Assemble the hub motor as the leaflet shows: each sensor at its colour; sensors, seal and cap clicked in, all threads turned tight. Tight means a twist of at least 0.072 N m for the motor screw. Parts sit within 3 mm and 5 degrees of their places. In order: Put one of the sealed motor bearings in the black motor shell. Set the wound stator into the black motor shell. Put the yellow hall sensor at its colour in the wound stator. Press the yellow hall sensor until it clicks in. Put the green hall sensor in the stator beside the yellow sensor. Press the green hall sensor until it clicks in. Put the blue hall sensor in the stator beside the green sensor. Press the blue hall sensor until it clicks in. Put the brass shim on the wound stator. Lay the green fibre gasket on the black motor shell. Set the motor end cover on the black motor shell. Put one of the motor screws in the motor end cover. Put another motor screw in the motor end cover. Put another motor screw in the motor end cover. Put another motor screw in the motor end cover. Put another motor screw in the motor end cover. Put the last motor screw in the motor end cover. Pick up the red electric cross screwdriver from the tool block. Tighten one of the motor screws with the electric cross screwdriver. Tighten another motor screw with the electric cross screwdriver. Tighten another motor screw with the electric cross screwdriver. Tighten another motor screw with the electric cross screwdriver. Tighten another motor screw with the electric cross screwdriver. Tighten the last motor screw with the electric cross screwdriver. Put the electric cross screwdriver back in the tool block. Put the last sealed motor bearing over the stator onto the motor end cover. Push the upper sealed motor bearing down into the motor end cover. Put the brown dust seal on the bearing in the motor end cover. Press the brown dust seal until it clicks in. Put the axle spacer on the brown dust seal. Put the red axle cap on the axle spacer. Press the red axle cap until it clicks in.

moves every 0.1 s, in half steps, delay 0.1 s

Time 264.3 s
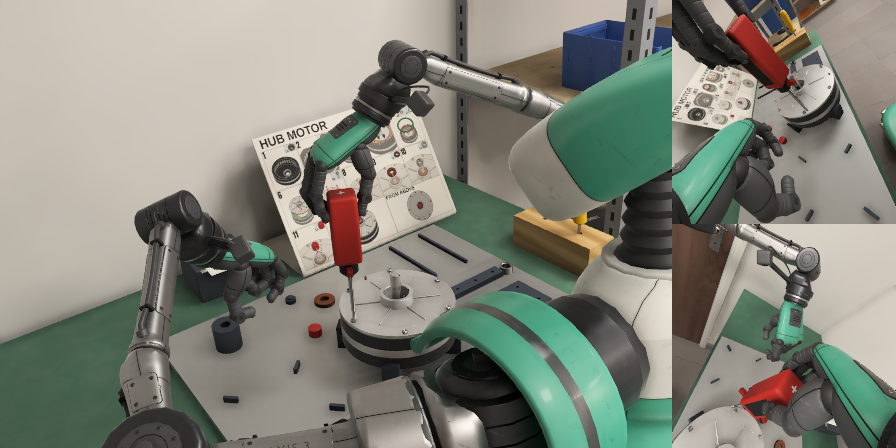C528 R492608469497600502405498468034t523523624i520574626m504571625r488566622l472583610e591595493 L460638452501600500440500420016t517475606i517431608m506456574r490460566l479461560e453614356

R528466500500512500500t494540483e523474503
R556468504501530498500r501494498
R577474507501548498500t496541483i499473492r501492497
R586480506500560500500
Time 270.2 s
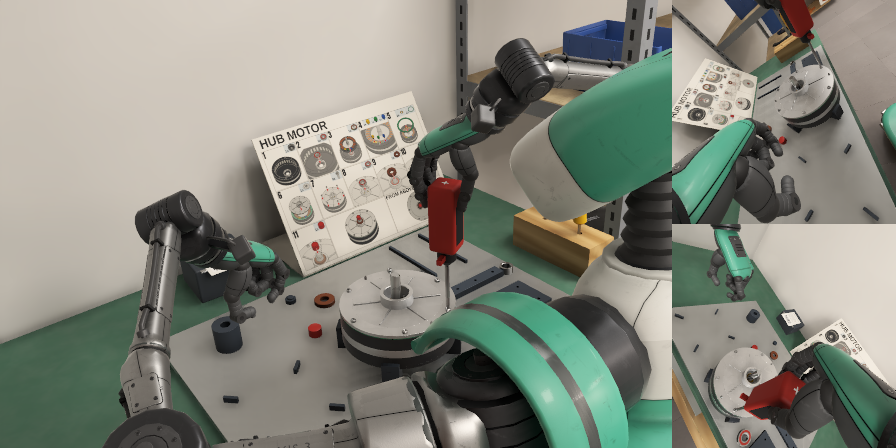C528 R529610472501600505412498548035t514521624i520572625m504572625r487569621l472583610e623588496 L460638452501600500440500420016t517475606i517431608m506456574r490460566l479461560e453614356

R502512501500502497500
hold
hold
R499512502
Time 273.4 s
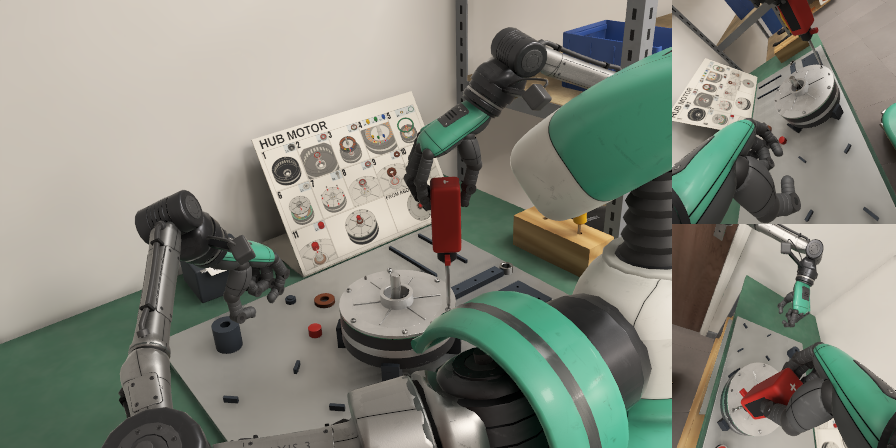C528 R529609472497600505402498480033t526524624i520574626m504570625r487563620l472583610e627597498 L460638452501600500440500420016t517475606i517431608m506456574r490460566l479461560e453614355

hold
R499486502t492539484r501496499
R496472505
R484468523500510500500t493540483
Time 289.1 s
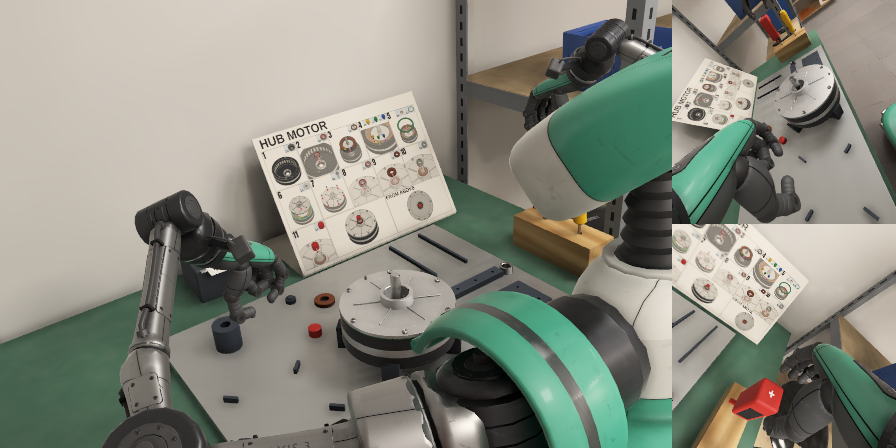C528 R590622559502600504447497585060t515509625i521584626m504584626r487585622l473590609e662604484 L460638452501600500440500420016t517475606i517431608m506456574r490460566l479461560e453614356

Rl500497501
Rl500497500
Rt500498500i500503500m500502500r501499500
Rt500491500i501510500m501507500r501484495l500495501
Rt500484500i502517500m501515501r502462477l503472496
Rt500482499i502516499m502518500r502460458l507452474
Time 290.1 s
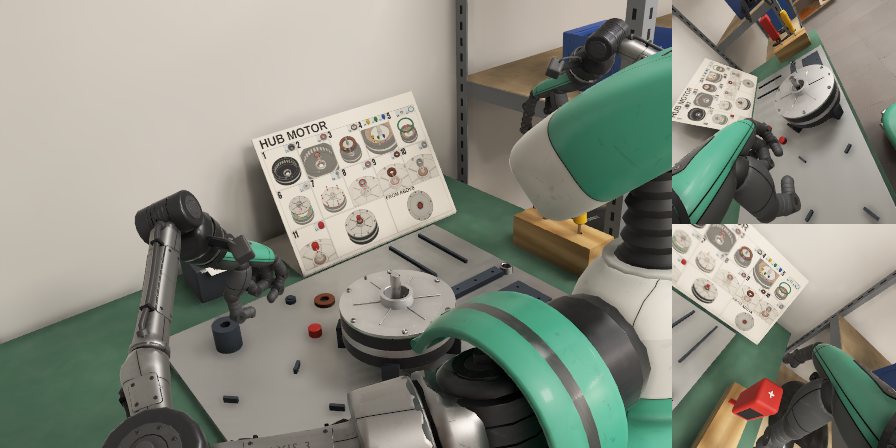C528 R590622559502600504447497585096t515488623i524604625m506606625r489540569l478539563e662604484 L460638452501600500440500420016t517475606i517431608m506456574r490460566l479461560e453614356

R500500497t500503501i500498501m500497500r501501497l501500497
R490502484t500508502i500491501m500492500l501500498
R478504467t500511501i500488500m500488500
R466510444500504500500t500512501i500490500m500488500
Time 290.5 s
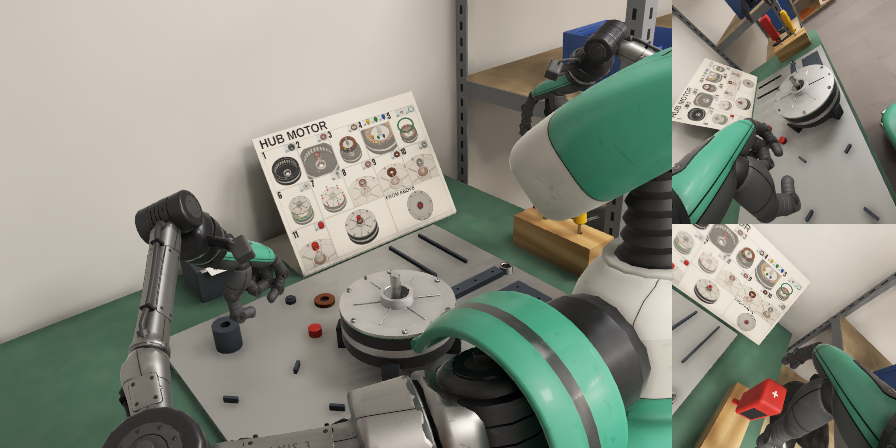C528 R588623556502600504447497585087t515495625i524595626m506599625r490541566l479539560e662605484 L460638452501600500440500420016t517475606i517431608m506456574r490460566l479461560e453614356

R454518426497508500500t500510500i500491500m500488500
R447528413497510500500t500510500i500488500m500488500
R443534409499510502500t500510500m500488500
R443540409497512500500t500510500i500497500m500495500
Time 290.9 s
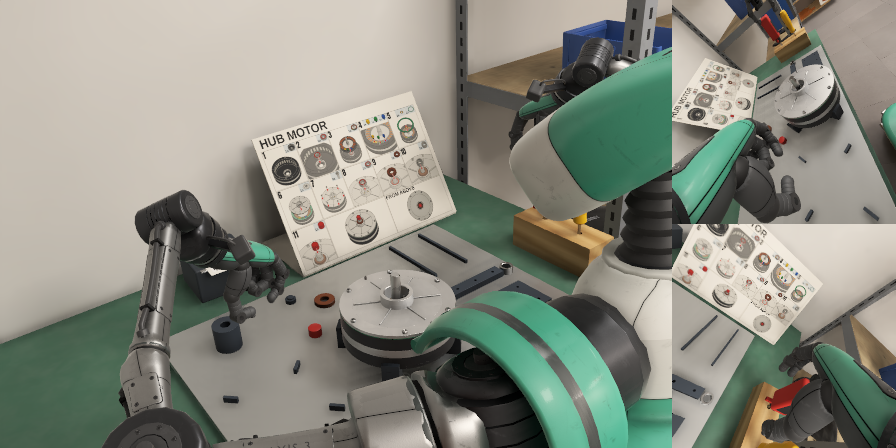C528 R575629536502600504454498589057t515509625i524581626m506582625r490541566l479539560e663606483 L460638452501600500440500420016t517475606i517431608m506456574r490460566l479461560e453614356

R443546409497514500500t500503500i500497500m500496500
R444550410497514500500t500502500m500498500
R445552413496514502500t500501500i500498500e468500523
R446556414496514502500t501514498i499494499m500493498r500500498l500500498
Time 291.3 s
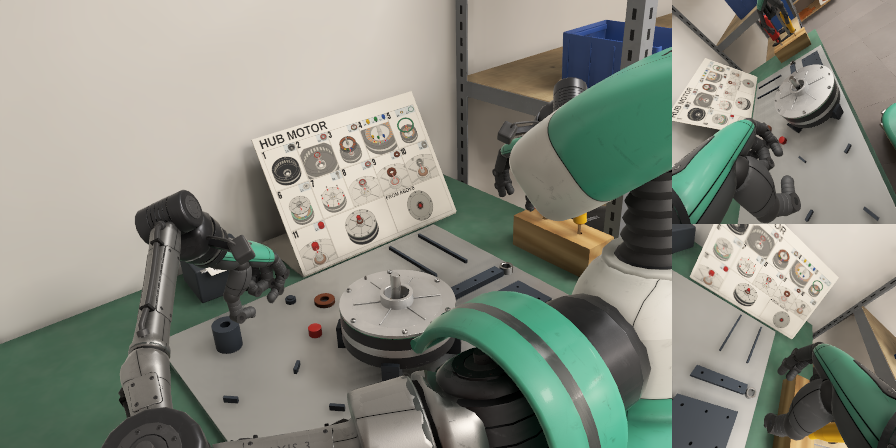C528 R563640517501600501464499593051t515513625i524579626m506579625r490541566l479539560e658607487 L460638452501600500440500420016t517475606i517431608m506456574r490460566l479461560e453614356

R448558416499514502500t500502500i500499500m500499500r500499500l500500499
R448564418499514502500i500501500l500500501
R449564420497512500500m500503501r500500501l500500501
R453566425497510500500t500498500
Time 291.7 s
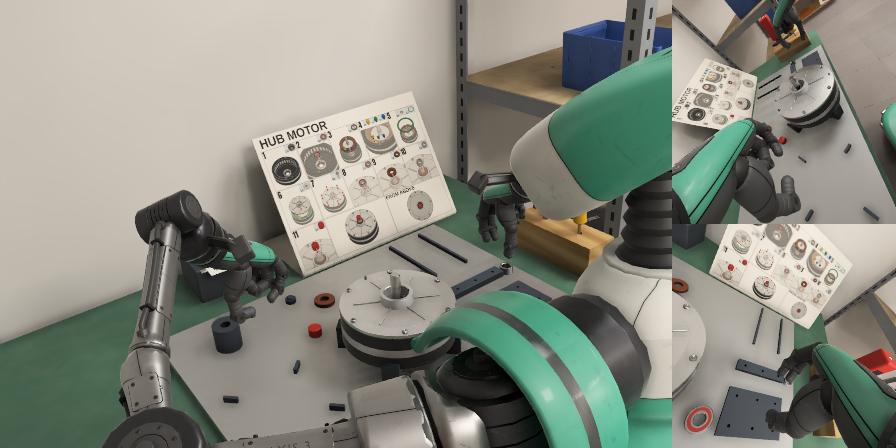C528 R554652501501600501472500596048t515515625i524579625m506578625r490540566l479539560e645610494 L460638452501600500440500420016t517475606i517431608m506456574r490460566l479461560e453614356

R456568433499508502500
R468564448e442526514
R478556464e460520508
R488542480
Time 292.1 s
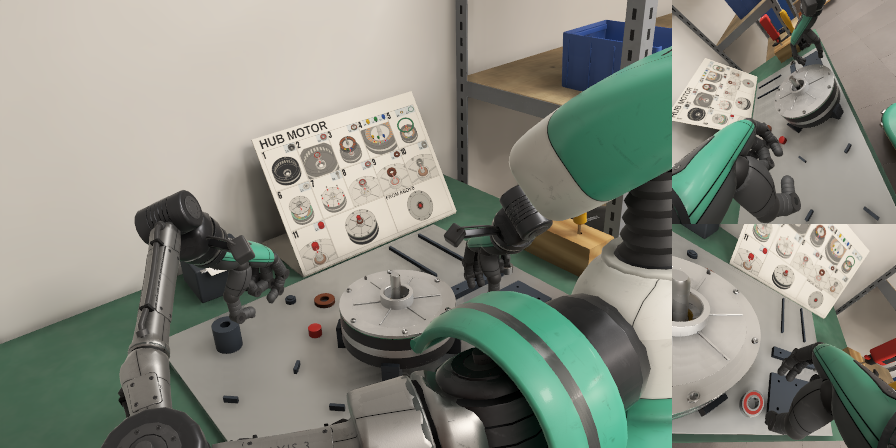C528 R546667489500600500475500597049t515515625i524579625m506578625r490540566l479539560e633616497 L460638452501600500440500420016t517475606i517431608m506456574r490460566l479461560e453614356

R496530492
R500516497
hold
hold
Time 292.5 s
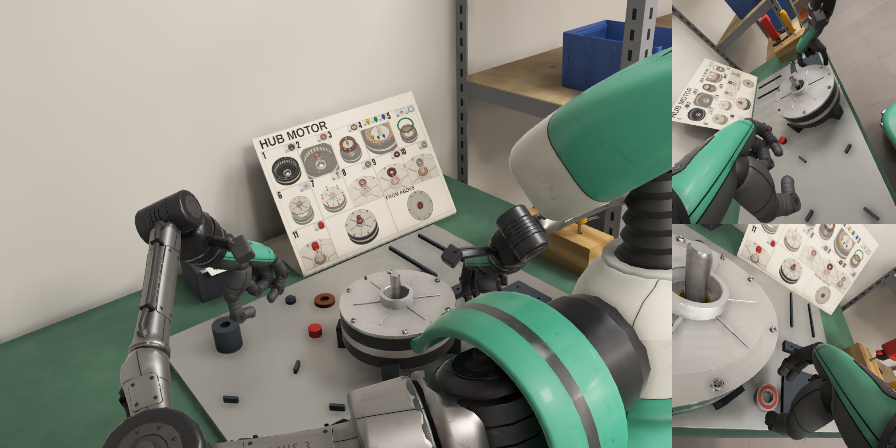C528 R546670488500600500475500597049t515515625i524579625m506578625r490540566l479539560e631618497 L460638452501600500440500420016t517475606i517431608m506456574r490460566l479461560e453614356

hold
R500518500500502500500
R500538500
R500544500
R500536500
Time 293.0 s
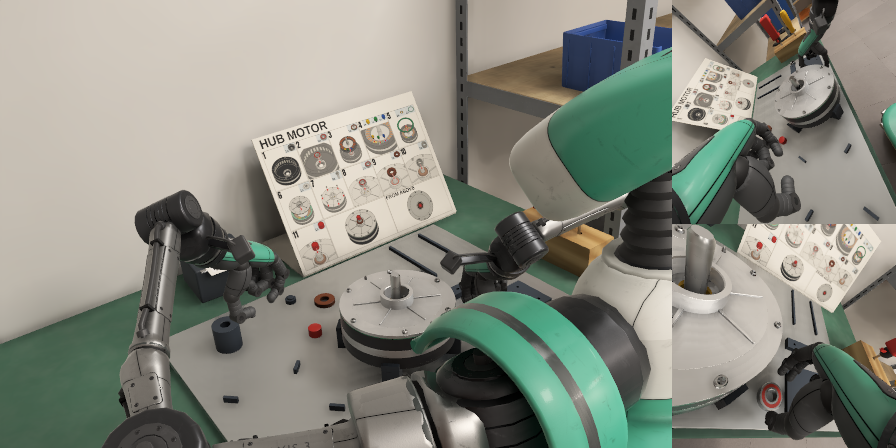C528 R546675488500600500476500597049t515515625i524579625m506579625r490540566l479539560e631621497 L460638452501600500440500420016t517475606i517431608m506456574r490460566l479461560e453614356

R500520500
hold
hold
Rt500503500i500497500m500497500
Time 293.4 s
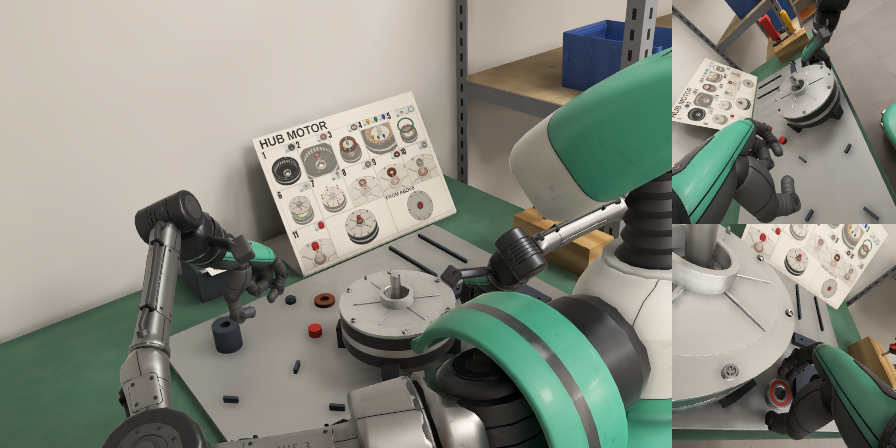C528 R546679489500600500476500597048t515515625i524579625m506578625r490540566l479539560e631622497 L460638452501600500440500420016t517475606i517431608m506456574r490460566l479461560e453614356

Rt500506500i500495500m500495500
hold
Rt500505500i500495500m500495500
Rt500505500i500495500m500495500
Rt500505500i500495500m500495500
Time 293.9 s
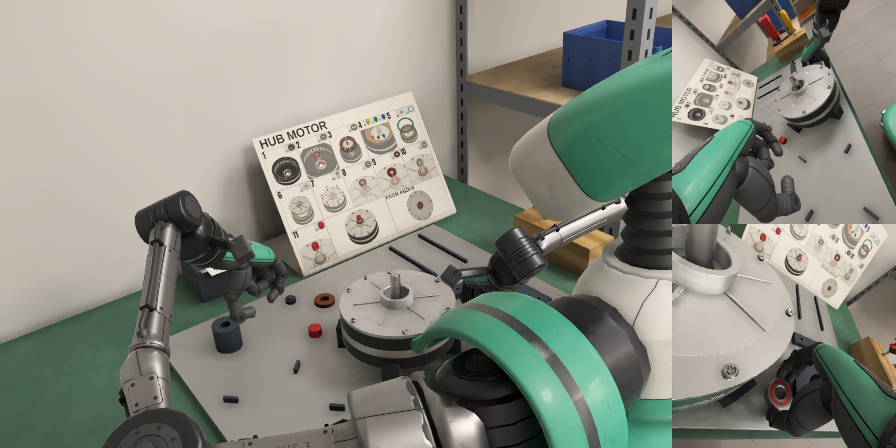C528 R546679488500600500476500597038t515520625i524573626m506572625r490540566l479539560e631622497 L460638452501600500440500420016t517475606i517431608m506456574r490460566l479461560e453614356

Rt500501500i500494500m500501500
Rt500504499i500498499m500499499
Rt500509498i500497499m500497499r500500498l500500498
Rt501514497i499496498m500494498r500500497l501500497
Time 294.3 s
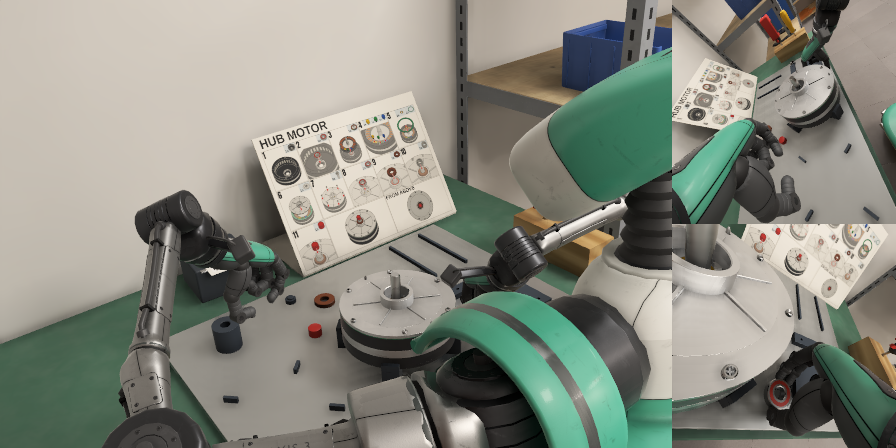C528 R546679489500600500476500597036t515520625i524571625m506571625r490540566l479539560e631622497 L460638452501600500440500420016t517475606i517431608m506456574r490460566l479461560e453614356

Ri499495499
Ri499494499r500500497l501501497
Rm500494499r500500497
Rl500500498
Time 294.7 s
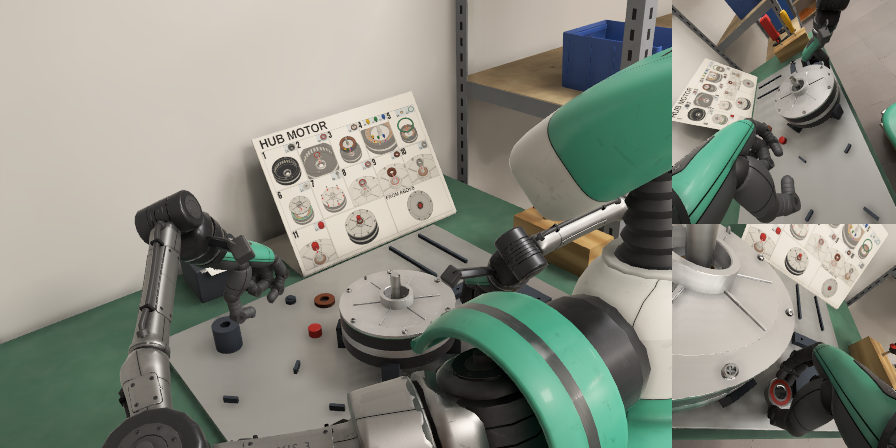C528 R546679488500600500476500597034t515522624i524571625m506571625r491540562l479540555e631622497 L460638452501600500440500420016t517475606i517431608m506456574r490460566l479461560e453614356

Rr500500497l500500498
R500496500
R500482500r500500497l500501498
R500462500
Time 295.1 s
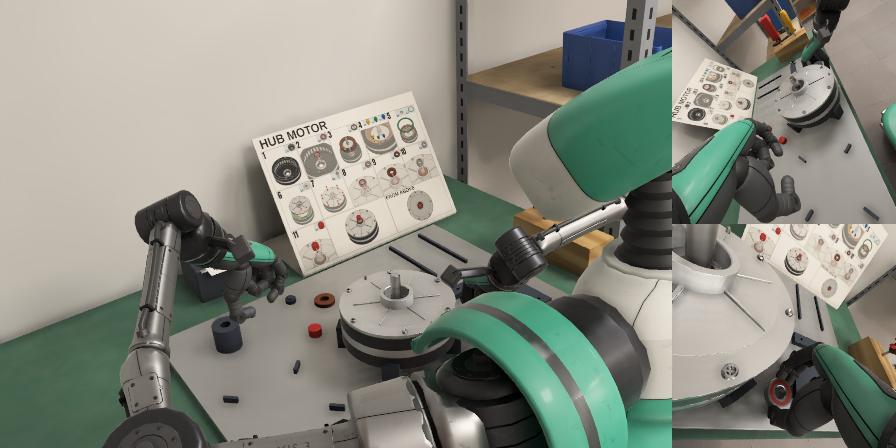C528 R546678488500600500476500597034t515522624i524571625m506571625r491540559l479540553e631621497 L460638452501600500440500420016t517475606i517431608m506456574r490460566l479461560e453614356

R500434500e499468504
R500412500r499501499l500501499e501458506
R493398499500498500500e493458505
R483398496500496500500e478460505
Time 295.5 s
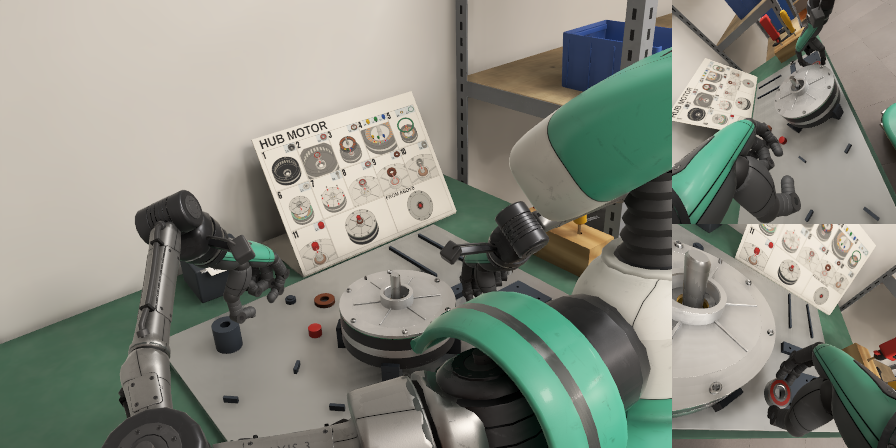C528 R545663489500600500476500597034t515522624i524571625m506571625r490540557l479541552e631614498 L460637452501600500440500420016t517475606i517431608m506456574r490460566l479461560e453614356

R462404492500490500500r500501499l500501499e458462507
R439414489500486500500e435466506
R419428485500484500500e421468505
R406442482500484500500r500502499e412472500
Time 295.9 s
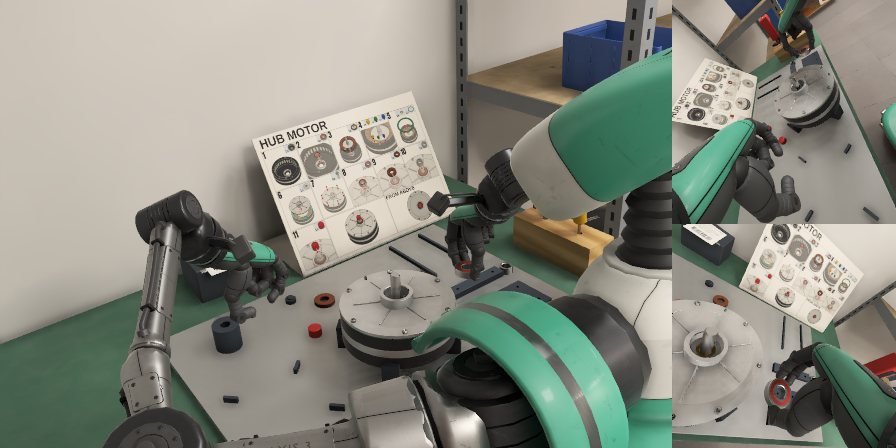C528 R536644487500600500468500595034t515522624i524571625m506571625r490541556l478542551e618606499 L460638452501600500440500420016t517475606i517431608m506456574r490460566l479461560e453614356

R406460482500486500500e410478493
R413476483500490500500e416486488
R429494486502494501500e435494488
R445508488e452500489
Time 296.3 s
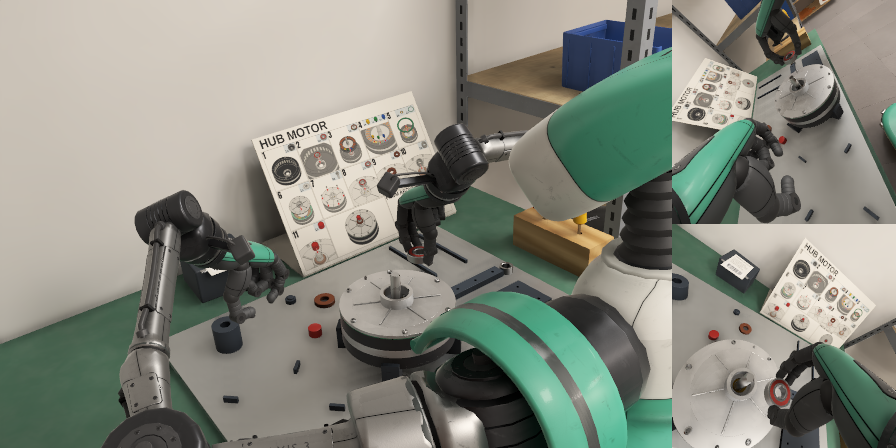C528 R515636483501600500459500591034t515522624i524571625m506571625r490543556l478542551e601603497 L460638452501600500440500420016t517475606i517431608m506456574r490460566l479461560e453614356

R468518495e474506494
R488522498e493510499
R500516500499500502500
hold
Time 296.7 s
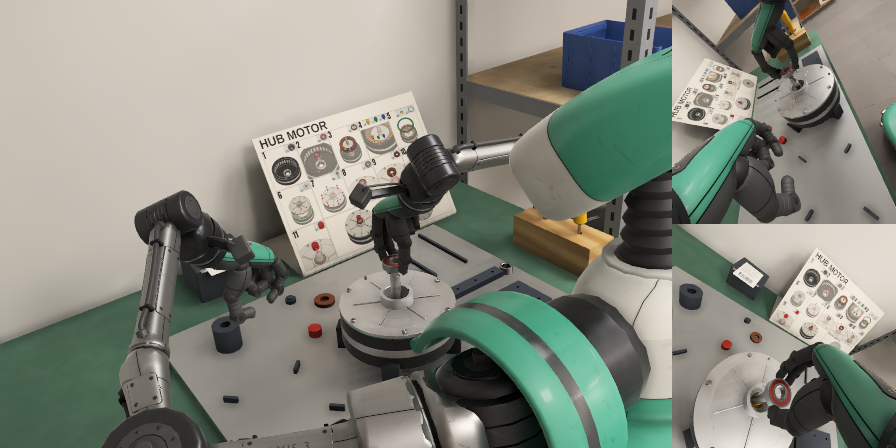C528 R510640482500600500459500591034t515522624i524571625m506571625r490543556l478542551e597604496 L460638452501600500440500420016t517475606i517431608m506456574r490460566l479461560e453614356

hold
R500498500
hold
R499502502
R499508502
